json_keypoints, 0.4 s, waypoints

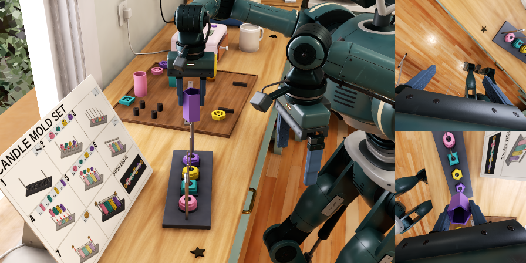R 471 -74 204, -1 0 -100, 96 -28 0, 42. L 380 336 284, 0 0 -100, 0 -100 0, 110. Base. Camera 733 1017 786, -21 -83 -51, -97 24 0
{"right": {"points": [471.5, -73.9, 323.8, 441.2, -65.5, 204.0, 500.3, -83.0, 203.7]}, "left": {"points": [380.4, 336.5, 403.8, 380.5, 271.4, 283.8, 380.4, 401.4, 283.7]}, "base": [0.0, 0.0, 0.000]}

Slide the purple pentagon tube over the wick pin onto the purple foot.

{"right": {"points": [474.1, -71.9, 240.9, 449.6, -64.9, 120.9, 498.0, -79.1, 120.8]}, "left": {"points": [380.5, 336.0, 404.0, 380.6, 270.9, 284.0, 380.4, 400.9, 283.9]}}
